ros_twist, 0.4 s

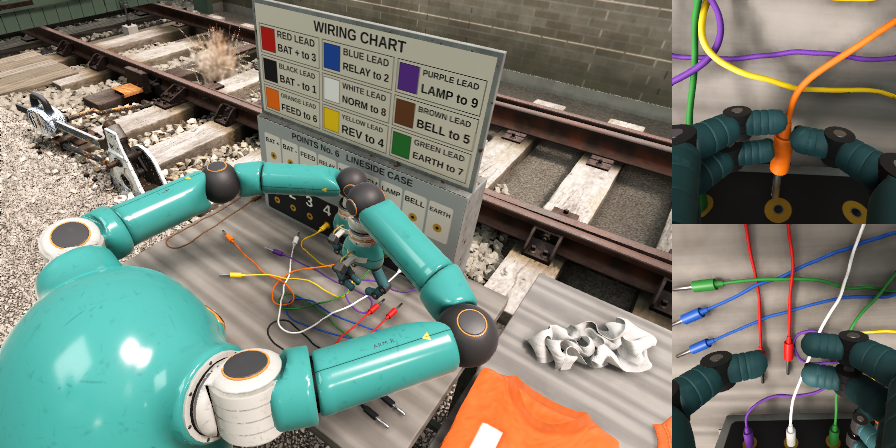R 451 -161 973, 0 -1 -100, 0 100 -1, 21, tips 0 -20 129, 12 19 131, -12 19 131. L 581 -31 897, -1 0 -100, -1 100 0, 5, tips 0 12 129, 12 -6 131, -12 -12 131. Base. Camera -142 -547 1705, 62 48 -62, 62 -79 1

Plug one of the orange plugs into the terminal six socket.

right_twist: {linear: {x: 0.000, y: 0.000, z: 0.000}, angular: {x: 0.00, y: 0.00, z: 0.00}}
right_gripper: {position: 0.021}
right_thumb: {thumb_x: 0.000, thumb_y: 0.000, thumb_z: 0.000}
right_index: {index_x: 0.000, index_y: 0.000, index_z: 0.000}
right_middle: {middle_x: 0.000, middle_y: 0.000, middle_z: 0.000}
left_twist: {linear: {x: 0.012, y: -0.002, z: 0.007}, angular: {x: 0.00, y: 0.00, z: 0.15}}
left_gripper: {position: 0.000}
left_thumb: {thumb_x: 0.000, thumb_y: 0.000, thumb_z: 0.000}
left_index: {index_x: 0.000, index_y: 0.000, index_z: 0.000}
left_middle: {middle_x: 0.000, middle_y: 0.000, middle_z: 0.000}
cmd_vel: {linear: {x: 0.000, y: 0.000}, angular: {z: 0.000}}
